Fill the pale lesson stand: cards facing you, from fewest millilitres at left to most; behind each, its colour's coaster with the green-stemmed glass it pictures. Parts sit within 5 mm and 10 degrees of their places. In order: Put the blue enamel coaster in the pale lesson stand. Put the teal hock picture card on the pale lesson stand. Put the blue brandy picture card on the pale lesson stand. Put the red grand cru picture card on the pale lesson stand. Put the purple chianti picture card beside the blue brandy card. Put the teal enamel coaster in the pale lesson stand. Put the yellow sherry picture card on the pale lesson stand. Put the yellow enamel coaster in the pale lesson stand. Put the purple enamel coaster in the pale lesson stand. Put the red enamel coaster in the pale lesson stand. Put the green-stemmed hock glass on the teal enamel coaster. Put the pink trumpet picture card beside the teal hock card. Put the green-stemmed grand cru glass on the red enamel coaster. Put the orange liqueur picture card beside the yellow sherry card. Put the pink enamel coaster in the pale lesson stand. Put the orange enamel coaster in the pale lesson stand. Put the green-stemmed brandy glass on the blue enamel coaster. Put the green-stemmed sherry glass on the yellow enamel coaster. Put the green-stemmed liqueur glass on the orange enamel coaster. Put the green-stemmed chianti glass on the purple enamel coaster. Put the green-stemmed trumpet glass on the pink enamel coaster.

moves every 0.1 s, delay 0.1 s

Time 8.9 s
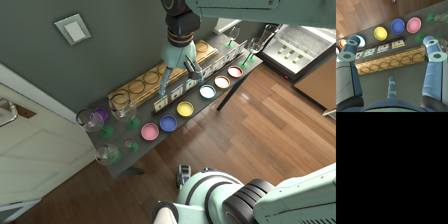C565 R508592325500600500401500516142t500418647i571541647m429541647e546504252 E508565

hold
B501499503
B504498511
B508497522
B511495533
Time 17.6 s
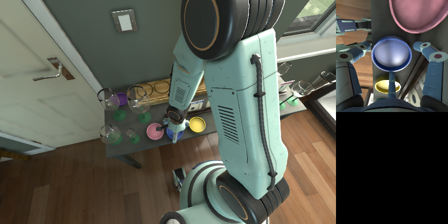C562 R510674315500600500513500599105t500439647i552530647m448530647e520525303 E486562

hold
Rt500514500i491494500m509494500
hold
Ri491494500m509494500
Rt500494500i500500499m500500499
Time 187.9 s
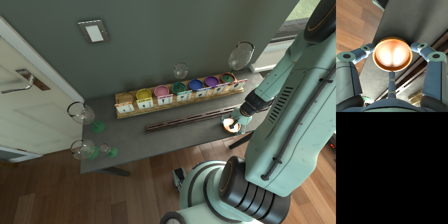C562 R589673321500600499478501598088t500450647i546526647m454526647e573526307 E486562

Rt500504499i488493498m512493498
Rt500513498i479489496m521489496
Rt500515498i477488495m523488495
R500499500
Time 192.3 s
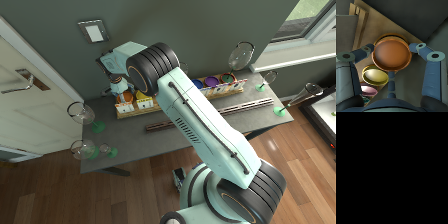C562 R437666366500600499478501598085t500449646i544524646m456524647e491561313 E486562

R501501500
hold
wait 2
R500500500
R500502500
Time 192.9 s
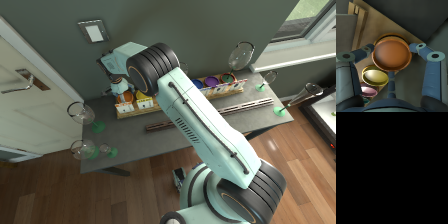C562 R437667366500600499478501598085t500449646i544524646m456524647e491561313 E486562

R500503500
R500503500
R500503500
R500504500m524491496
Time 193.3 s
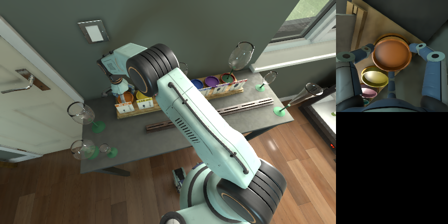C562 R437668366500600499478501598085t500449646i544524646m456524647e490562313 E486562

R500504500
R500503500
R500502500
hold
hold
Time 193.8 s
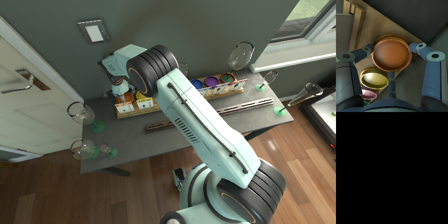C562 R437669366500600499478501598088t500448646i545525647m455525647e490563314 E486562

Rt500506500i488495499m512495499
R500500500t500499500i500500501m500500501
Rt500498500i502501500m498501500
Rt500496500i503502500m497502500
Rt500490500i508505500m492505500
R500499500t500488500i511507500m489507500
R500494500t500492500i508505500m492505500
R500487500m497503499
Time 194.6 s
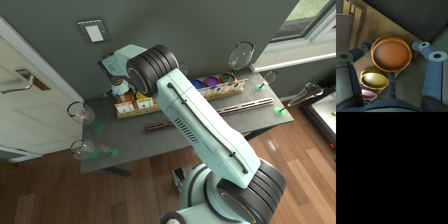C562 R437669366500600499478501598105t500439647i553529647m447529647e490563314 E486562

R500476499
R500466499i500501500
R499455497
R497449494
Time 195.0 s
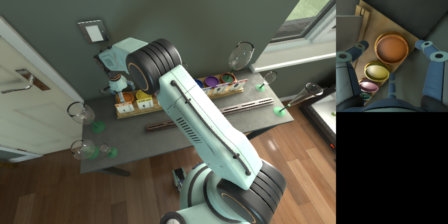C562 R437659366500600499478501598113t500436647i556532647m444532646e492557312 E486562

R495447490
R494448486
R491450480
R489455475
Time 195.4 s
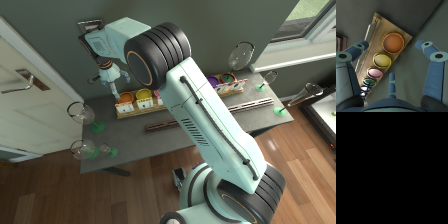C562 R435636362500600499478501598113t500436647i556532647m444532646e495545306 E486562

R486460468
R484466462
R481474458
R480481455
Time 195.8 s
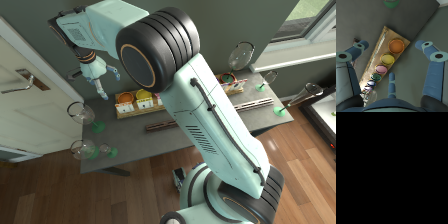C562 R429619348500600499478501598113t500436647i556532647m444532646e496536297 E486562

R479489452
R479495450
R478499450
R478502451
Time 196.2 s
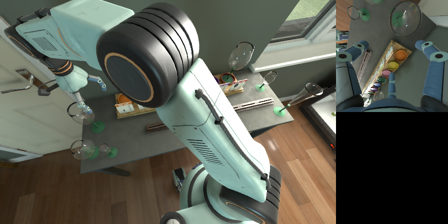C562 R420613328500600499478501598113t500436647i556532647m444532646e493531287 E486562

R478506451
R479510451
R480516453
R481523456
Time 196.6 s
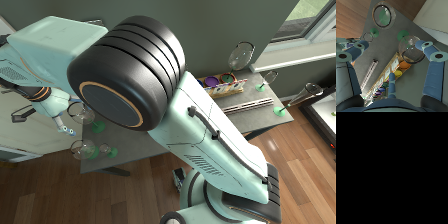C562 R410615306501600499478501598113t500436647i556532647m444532646e488531278 E486562

R484530465
R488534474
R494532484
R498526493
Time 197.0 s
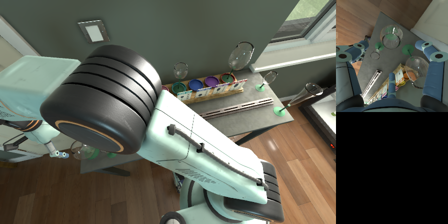C562 R402628291501600499478501598113t500436647i556532647m444532646e481535273 E486562

R499518498
R500513500
R500509500
R500506500
